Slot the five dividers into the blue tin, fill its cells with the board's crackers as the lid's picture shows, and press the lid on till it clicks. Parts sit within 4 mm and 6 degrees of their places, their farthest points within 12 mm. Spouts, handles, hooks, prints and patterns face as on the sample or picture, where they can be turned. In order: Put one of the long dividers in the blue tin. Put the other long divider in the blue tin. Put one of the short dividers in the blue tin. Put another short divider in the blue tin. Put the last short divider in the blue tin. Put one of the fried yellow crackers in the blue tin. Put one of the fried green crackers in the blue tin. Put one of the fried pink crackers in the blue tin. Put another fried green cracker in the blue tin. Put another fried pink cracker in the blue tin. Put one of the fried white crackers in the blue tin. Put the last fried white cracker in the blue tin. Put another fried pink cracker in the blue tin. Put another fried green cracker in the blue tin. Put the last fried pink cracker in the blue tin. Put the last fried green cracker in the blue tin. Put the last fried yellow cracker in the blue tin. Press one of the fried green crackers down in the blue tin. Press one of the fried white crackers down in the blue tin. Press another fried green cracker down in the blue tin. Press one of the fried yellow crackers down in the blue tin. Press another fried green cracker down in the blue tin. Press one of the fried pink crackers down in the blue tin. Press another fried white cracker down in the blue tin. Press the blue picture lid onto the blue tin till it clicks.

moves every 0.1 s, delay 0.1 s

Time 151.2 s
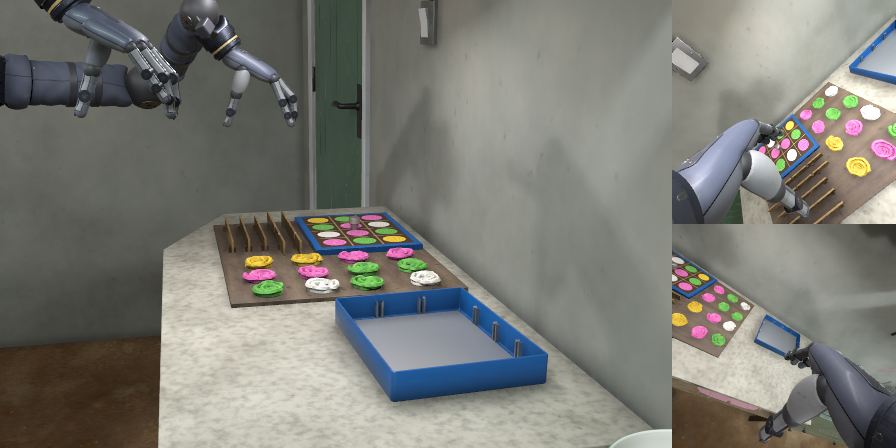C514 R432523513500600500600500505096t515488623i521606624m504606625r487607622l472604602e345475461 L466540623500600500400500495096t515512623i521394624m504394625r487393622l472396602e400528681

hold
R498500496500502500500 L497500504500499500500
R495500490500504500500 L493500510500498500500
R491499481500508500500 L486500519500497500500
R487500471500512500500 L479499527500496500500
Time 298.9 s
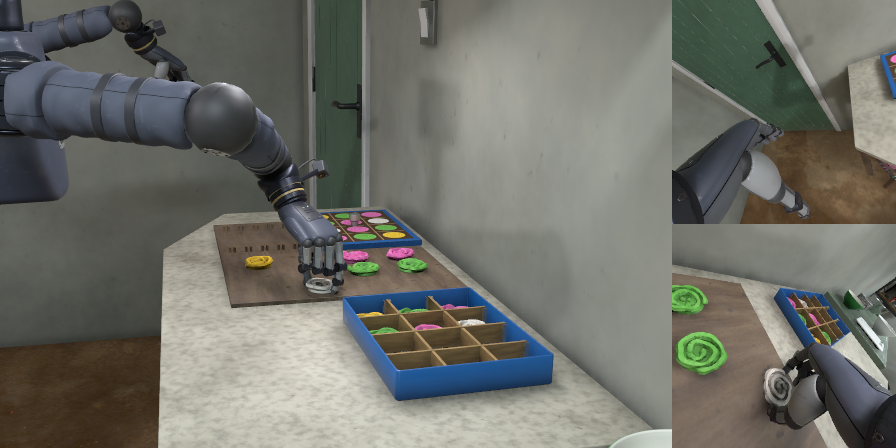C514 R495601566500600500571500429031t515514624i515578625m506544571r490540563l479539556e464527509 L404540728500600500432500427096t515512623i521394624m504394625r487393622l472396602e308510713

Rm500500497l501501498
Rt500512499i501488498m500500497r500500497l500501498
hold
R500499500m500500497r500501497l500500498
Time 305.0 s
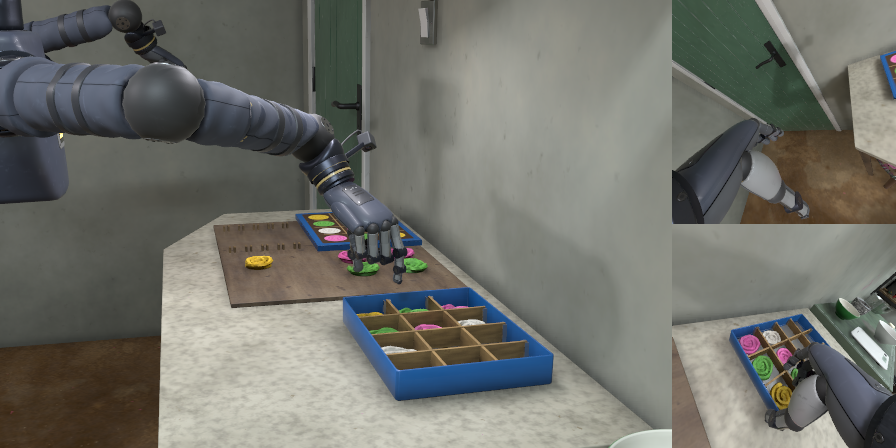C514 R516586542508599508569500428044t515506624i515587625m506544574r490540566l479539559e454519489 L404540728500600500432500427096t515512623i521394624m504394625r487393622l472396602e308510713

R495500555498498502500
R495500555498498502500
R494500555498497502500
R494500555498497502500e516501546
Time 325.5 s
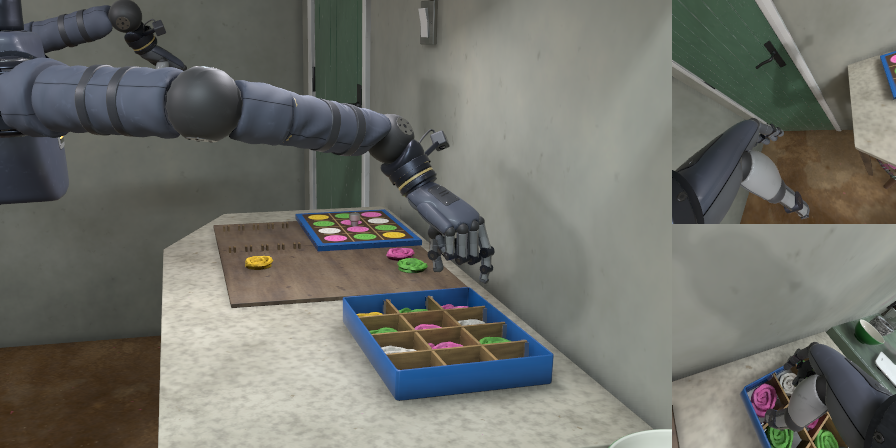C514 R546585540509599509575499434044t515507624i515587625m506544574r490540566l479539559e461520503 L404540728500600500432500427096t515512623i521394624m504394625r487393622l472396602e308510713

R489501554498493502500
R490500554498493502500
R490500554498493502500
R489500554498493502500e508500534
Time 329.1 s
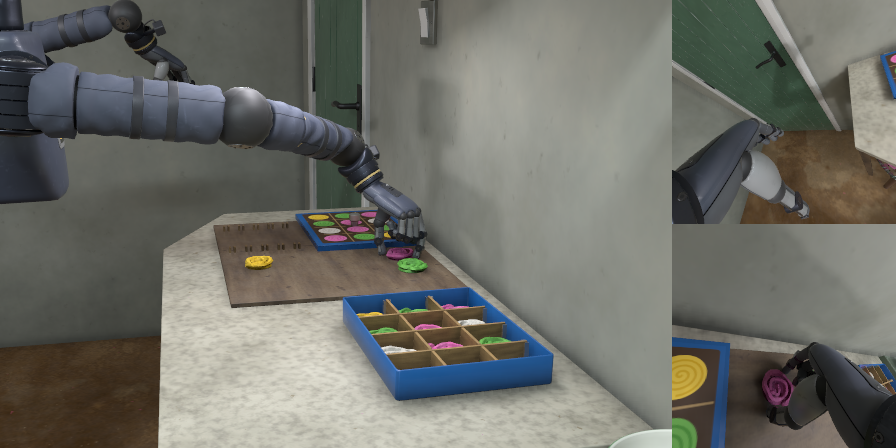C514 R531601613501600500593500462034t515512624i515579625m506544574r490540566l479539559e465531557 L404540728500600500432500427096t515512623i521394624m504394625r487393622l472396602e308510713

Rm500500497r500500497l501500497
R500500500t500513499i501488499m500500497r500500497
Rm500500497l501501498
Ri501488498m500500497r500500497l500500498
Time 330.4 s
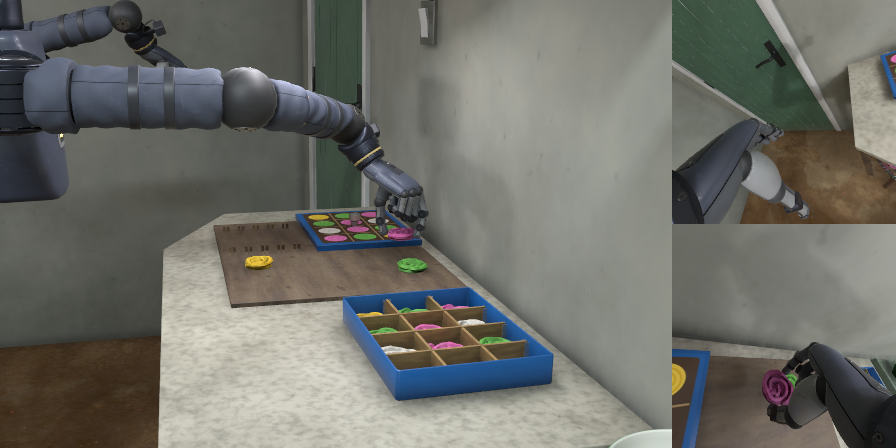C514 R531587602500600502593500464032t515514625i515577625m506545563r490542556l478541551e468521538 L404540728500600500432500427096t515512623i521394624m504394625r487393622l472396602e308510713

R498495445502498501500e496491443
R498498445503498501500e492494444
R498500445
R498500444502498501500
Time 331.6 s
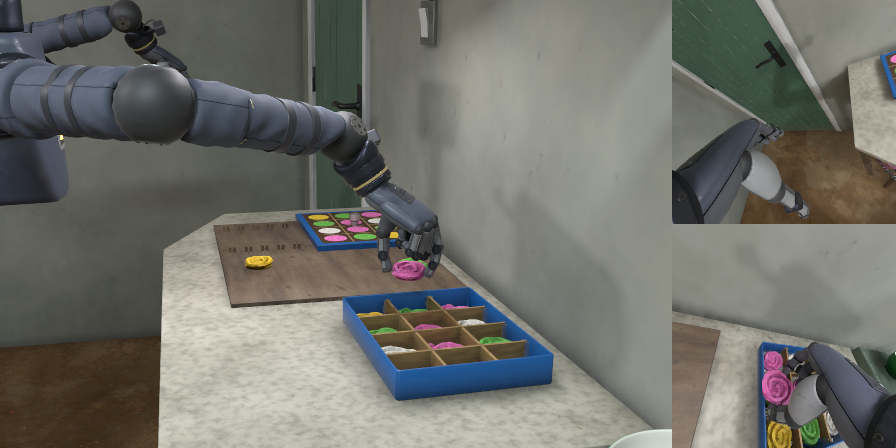C514 R528585531498599513596506472032t515514625i515577625m506545563r490543556l478541551e444520477 L404540728500600500432500427096t515512623i521394624m504394625r487393622l472396602e308511713

R498500445502498500500e472500476
R498500445502498500500e475500480
R498501445502498501500
R498501445502498501500
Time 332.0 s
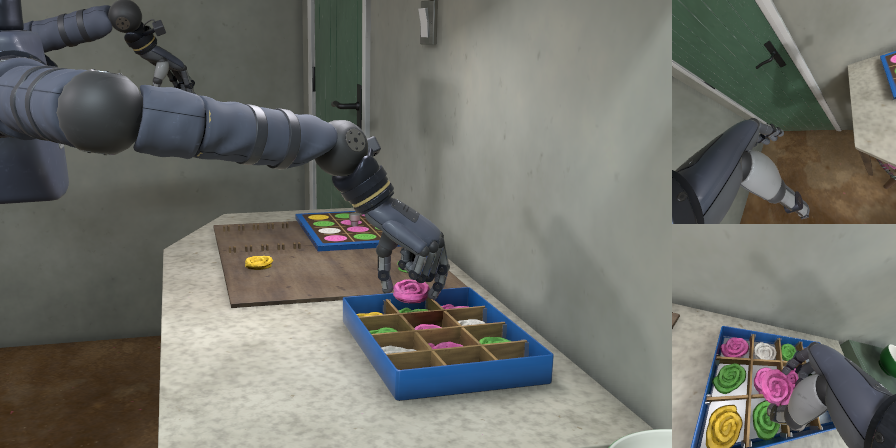C514 R527585507497599516597507475032t515514625i515577625m506545563r490543556l478541551e433521468 L404540728500600500432500427096t515512623i521394624m504394625r487393622l472396602e308510713

R498502446502499500500
R498502451502499500500
R498503458502498500500
R499505471
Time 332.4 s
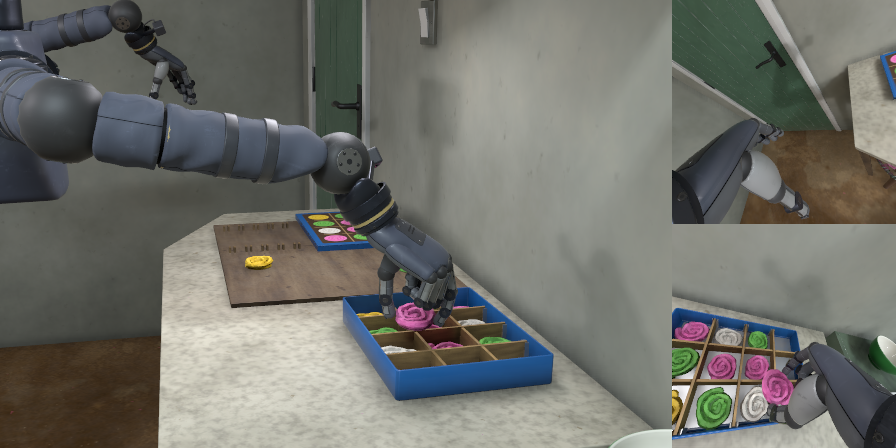C514 R526586485496598520597509478032t515514625i515577625m506545563r490543556l478541551e426522464 L404540728500600500432500427096t515512623i521394624m504394625r487393622l472396602e308510713

R499506482
R500503492
hold
R500500500
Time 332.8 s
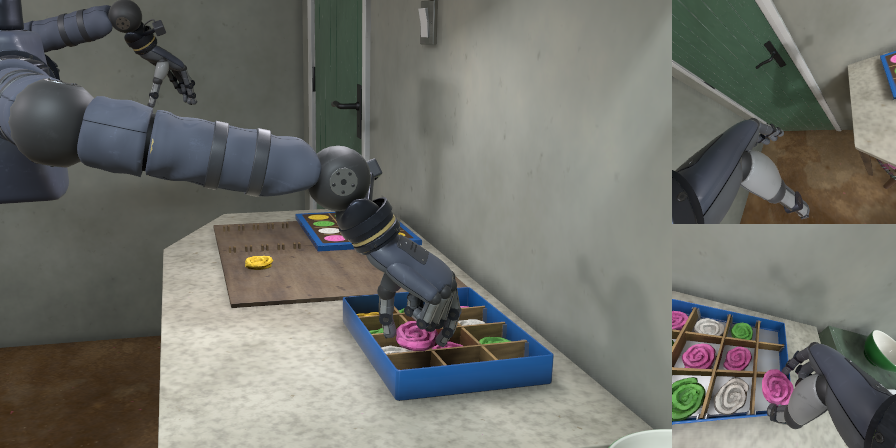C514 R526588478496598520597509479032t515514625i515577625m506545563r490543556l478541551e426522464 L404540728500600500432500427096t515512623i521394624m504394625r487393622l472396602e308510713

hold
R500501500
R499506500
R498512499501500500500
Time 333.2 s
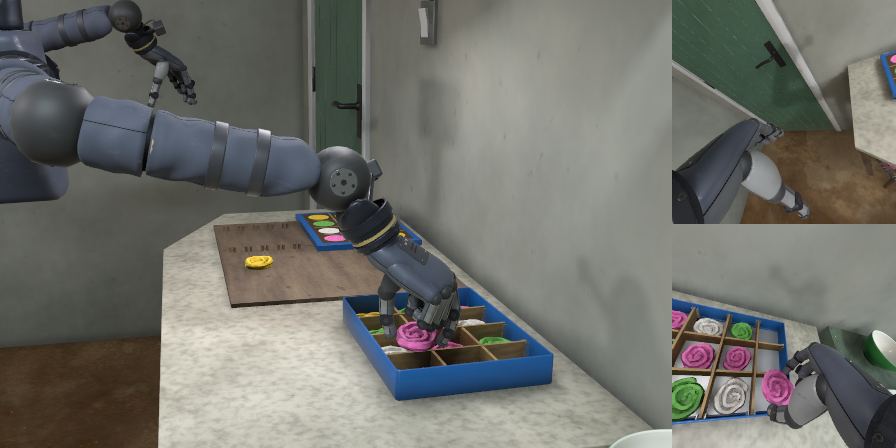C514 R526589478496598520597509479032t515514625i515577625m506545563r490543556l478541551e426522464 L404540728500600500432500427096t515512623i521394624m504394625r487393622l472396602e308510713

R499514499
R500512499
R500507500
Rt501510499i501492499
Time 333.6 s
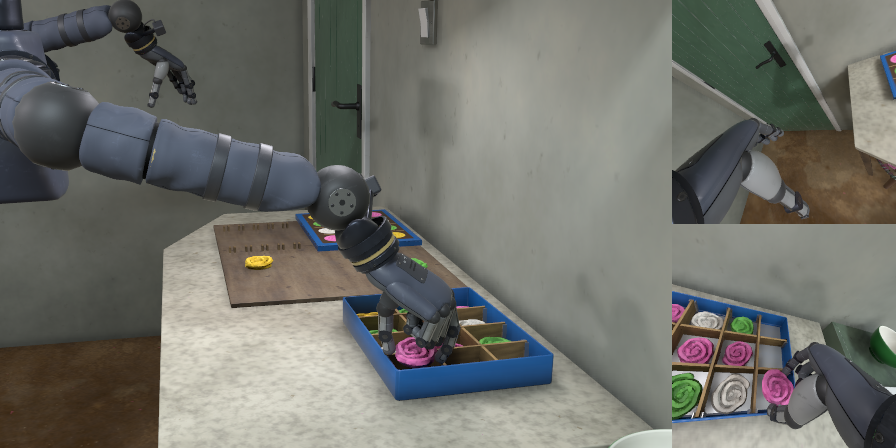C514 R526594478496598521597509479032t515514625i515577625m506545563r490543556l478541551e427523464 L404540728500600500432500427096t515512623i521394624m504394625r487393622l472396602e308510713

Rt500503500i500497500
Rt500499500i500501500
Rt500498500i500502500
Rt500497500i500503500
Rt500496500i500504500
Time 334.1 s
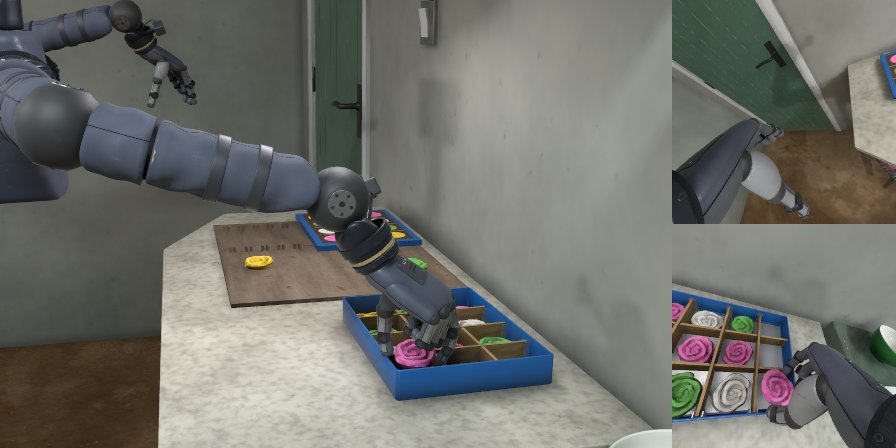C514 R525594478496598521597509479035t515512625i514579625m506545563r490543556l478541551e427523464 L404540728500600500432500427096t515512623i521394624m504394625r487393622l472396602e308510713

Rt500495500i500505500m500499505r500498504l500499504
Rm500498507l500499503
Rt500499500m500498508r500498507l501498506
Rm500500506r500500504l500500503
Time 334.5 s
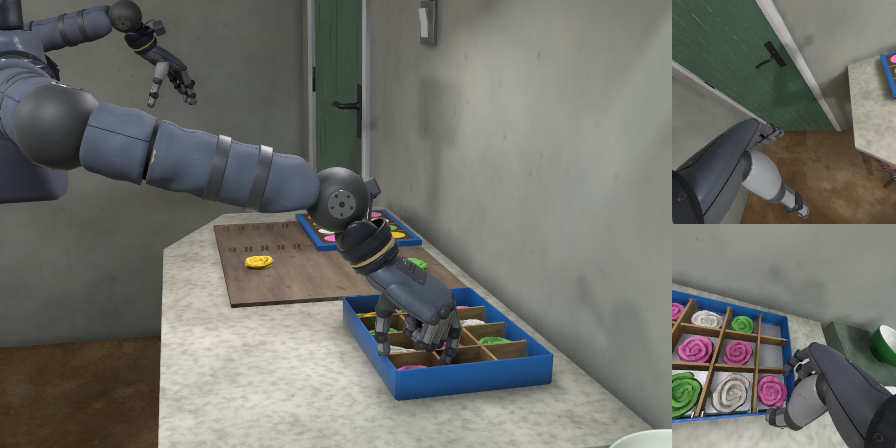C514 R525594478496598521597509479042t515507625i514584625m506543568r490541559l478540554e427523464 L404540728500600500432500427096t515512623i521394624m504394625r487393622l472396602e308510713

Rm500501504r500500504l500500503
Rl500500502
Rr500500502
Rm500500501r500500502
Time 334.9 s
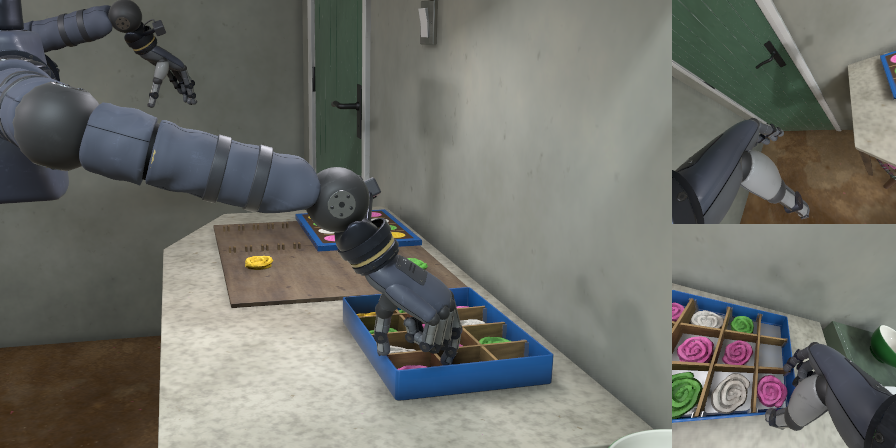C514 R525594478496598521597509479041t515508625i514585625m506544574r490541565l478540558e427523464 L404540728500600500432500427096t515512623i521394624m504394625r487393622l472396602e308510713

Rl501500501
R500499500r500499501
R500492500r500499501
R500485503t500501500l500499501
R501482517499501500500
R503484533498501500500t500499500i500503500
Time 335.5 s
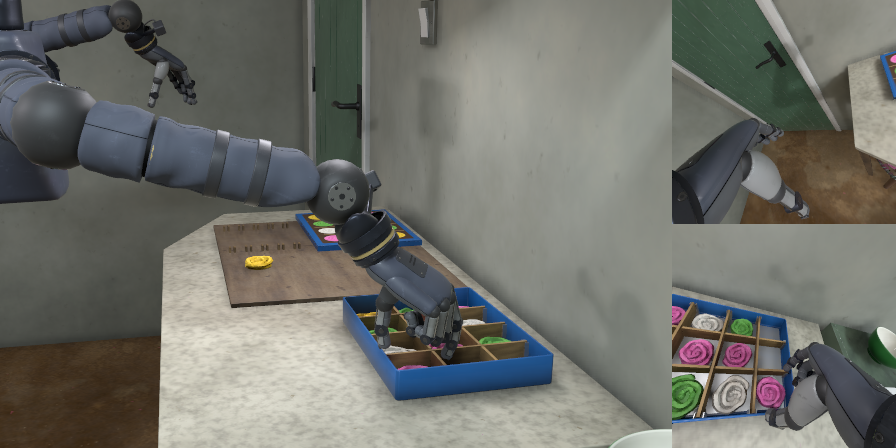C514 R525590479496598521597509478041t515508625i514585625m506544574r490540566l478539559e426522464 L404540728500600500432500427096t515512623i521394624m504394625r487393622l472396602e308510713

R504489547498501500500
R504495554497501500500e516495510 Le501500500
R505497557497501500500i501501500e521494514
R505498556497501499500e524495517
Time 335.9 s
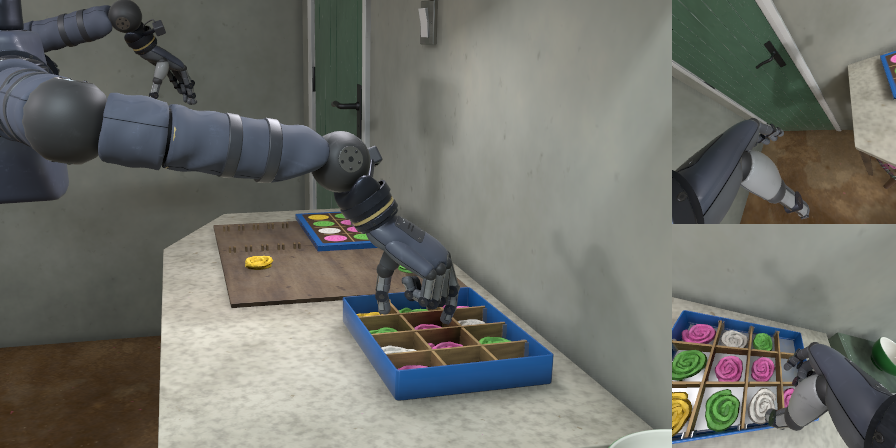C514 R527586499497599517597507477043t514507625i514587625m506544574r490540566l478539560e433521468 L404540728500600500432500427096t515512623i521394624m504394625r487393622l472396602e308510713

R504500556497502499500
R504500556
R505501556498501500500
R505500556497501500500
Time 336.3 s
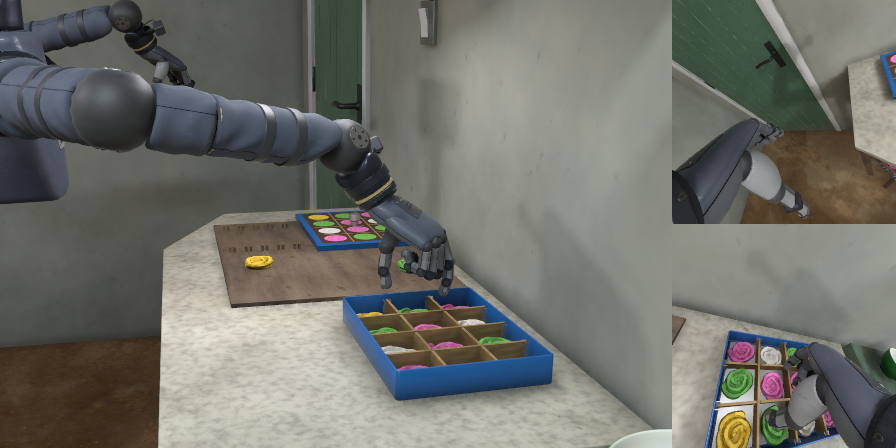C514 R529586523498599513596506474044t515507625i515588625m506544574r490540566l478539560e444520478 L404540728500600500432500427096t515512623i521394624m504394625r487393622l472396602e308510713

R504500557497501500500e530495535
R504500557497502499500
R505499556497502499500
R505500556497501500500
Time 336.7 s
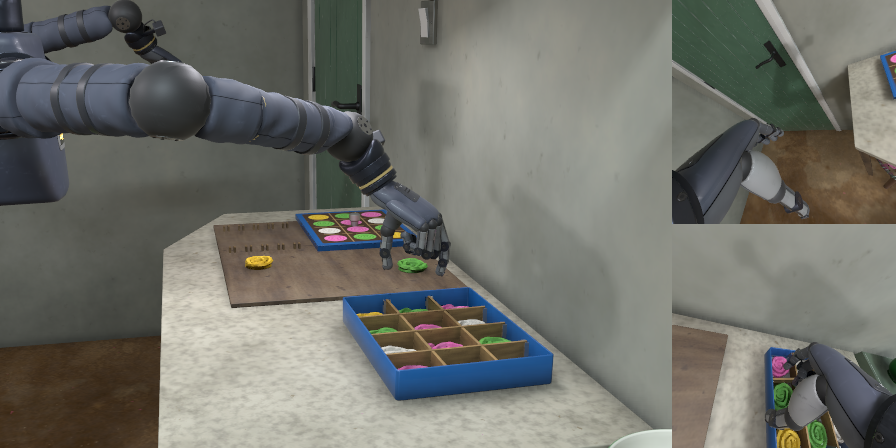C514 R532585551499600508596503471044t515507625i515588625m506544574r490540566l478539560e457519494 L404540728500600500432500427096t515512623i521394624m504394625r487393622l472396602e308511713

R504500556497501500500
R504500556497501499500e520498549
R504502556497501499500e517499552
R504503555497501500500e514503555
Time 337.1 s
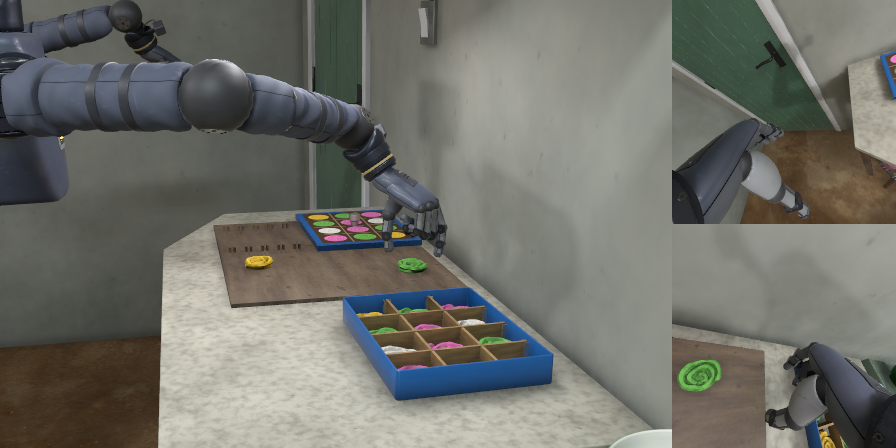C514 R533586572499600504595502470044t515507625i515588625m506544574r490540566l478539560e466519515 L404540728500600500432500427096t515512623i521394624m504394625r487393622l472396602e308510713

R504505549498501500500e509505550
R504505541498501499500
R502508528
R501508517
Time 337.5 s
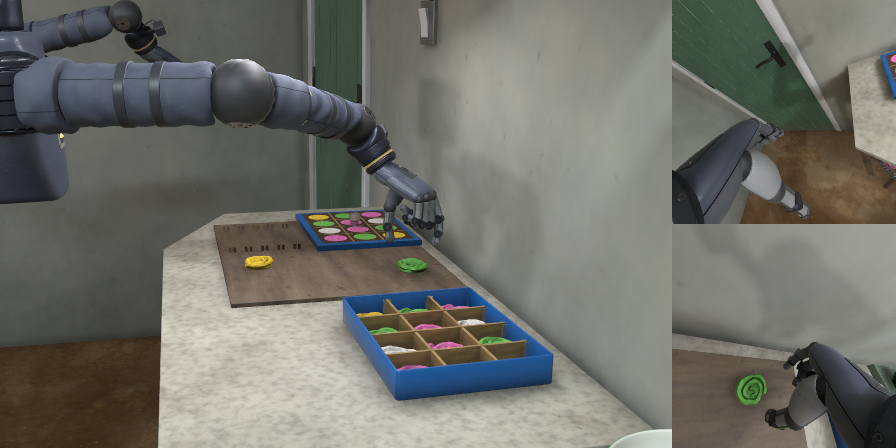C514 R535588592499600500595501468044t515507625i515588625m506544574r490540566l478539560e468521534 L404540728500600500432500427096t515512623i521394624m504394625r487393622l472396602e308510713

R501505507
hold
R500500500500500500500
hold
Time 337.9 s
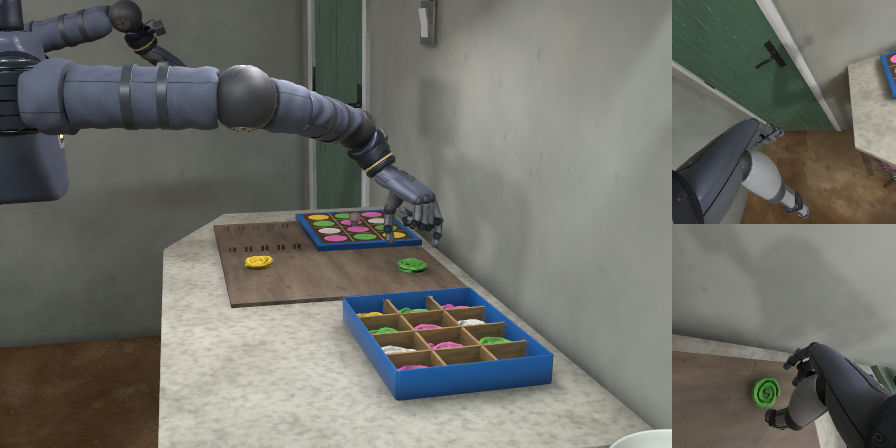C514 R535590595500600500595500468044t515507625i515588625m506544574r490540566l478539560e468522536 L404540728500600500432500427096t515512623i521394624m504394625r487393622l472396602e308510713

R499501500
R499506499
R500512499
R500518499
